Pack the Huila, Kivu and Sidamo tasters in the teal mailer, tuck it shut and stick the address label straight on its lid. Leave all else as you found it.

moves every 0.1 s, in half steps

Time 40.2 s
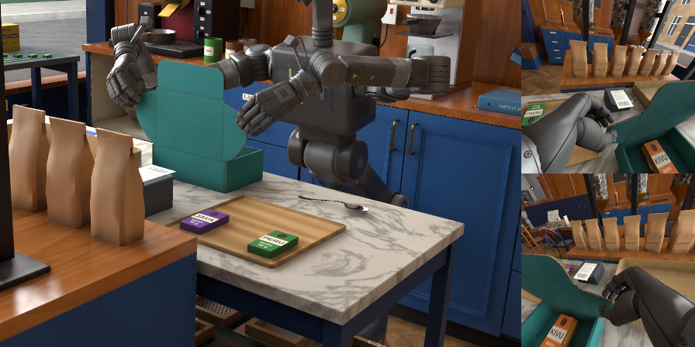C518 R428607719558571460443500418013t515532624i521561625m504561625r488562622l472564609e432623818 L496607672442571540557500582011t515466623i521440625m504440625r488438621l472437609e608582709

R517504491 L480504517t500501500i500499500m500499500
Li500498501
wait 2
Lt500501501
L500498503
hold
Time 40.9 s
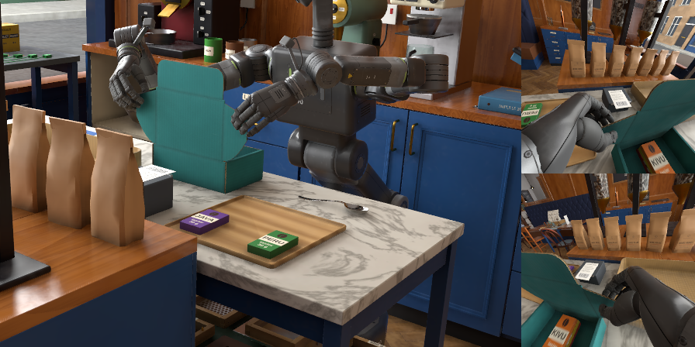C518 R430608718558571460443500418013t515532624i521561625m504561625r488562622l472564609e432624817 L494608674442571540557500582014t515468624i521439626m504439625r488438621l472437609e607581709

R500496503 L499500504
L499498504
R501496504
hold
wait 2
Rt500504500i500496500m500496500r500494500l500495500 Lt500494500i500506500m500504501r500504500l500505500
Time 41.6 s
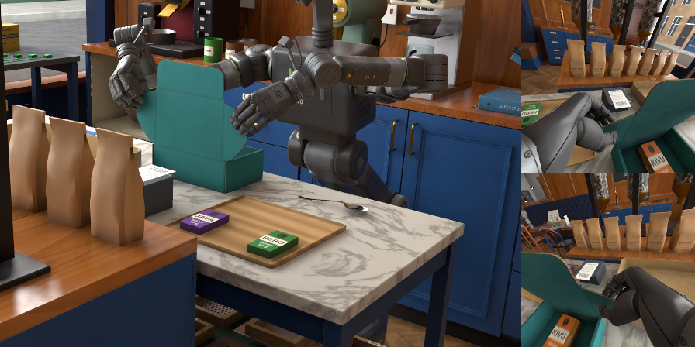C518 R430608718558571460443500418013t515532624i521561625m504561625r488562622l472564609e432624817 L493608674442571540557500582014t515468625i521439626m504439625r488438621l472437609e607581709

hold
Rt500504500i500496500m500495500r500494500l500494500 Lt500494500i500506500m500505500r500504500l500506500
Rt500504500i500496500m500495500r500494500l501494500 Lt500495500i500506500m500506500r500504500l500506500
Rt500504500i500496500m500495500r500495500l501494500 Lt500494500i500505500m500506500r500504500l500505500
Rt500504500i500496500m500495500 Lt500497499i500503499m500501499r500505500l500505500
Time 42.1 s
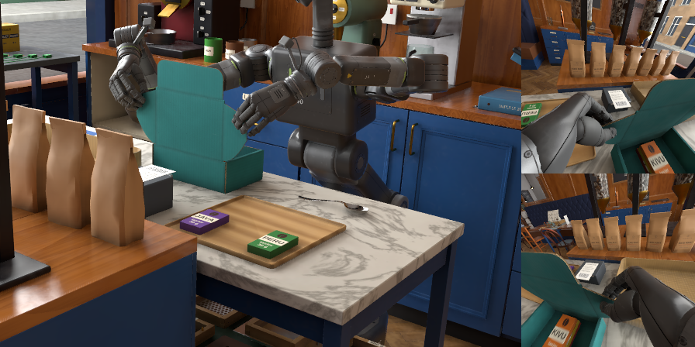C518 R430608718558571460443500418001t515538624i521555625m504554625r487553622l473555609e432624817 L493608674442571540557500582000t515461625i521446627m504446626r488445621l472446609e607581709

Rt500499500i500496500r500499499 Lt500493498i500504498m500500499r500507500l500504500
Rt500504498i500499499m500500499r500498499l500498500 Lt501489495i499506497m500501498
Rt501510497i500498499m500500499 Lt501485495m500502499r500501499
Rt501514495i500498498m500499498 Lt502484494i500504498r500502499
R501498504500504500500t501512496i500496498r501498499 L503500506500496500500t501486495i500504498
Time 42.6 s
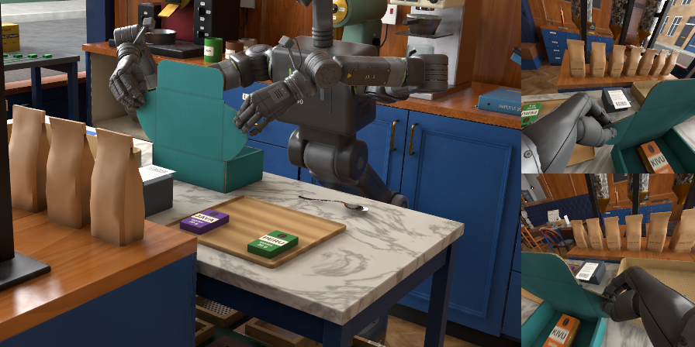C518 R430608718558571460443500418000t516539624i521553625m504553625r487552622l473552609e432624817 L493608674442571540557500582000t515462625i521449626m504447624r487448622l472449609e607581709

R504498510500514500500m500497498r501497499l500499500 L506500511500488500500i500504498r500501500
R511498517499524501500m500497499 L509498520499476501500
R517498522496536501500 L513500527497464500500
R521496524496542501500 L513500532496458501500
R523498522497542500500 L510500535497458503500e509452523
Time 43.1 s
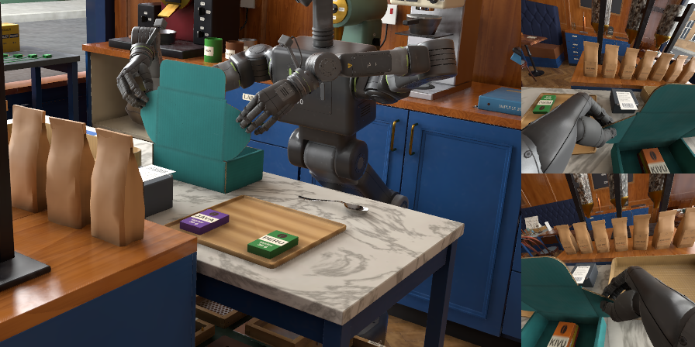C518 R431608721549571449429498429000t515539624i521553625m504553625r487553622l473551609e431628822 L495608677435571528541501591000t515462625i521449626m504447624r487448622l472449609e611571714

R526498520497542500500 L506500537500458503500i500503498r501503499e504486507
R531500514497544500500r501495497 L502500535500456503500e491502497
R535498510497546500500 L496500535499454504500
R538500507496546499500 L490500538497454506500
R540498505494546500500r500498499 L486498540497454506500
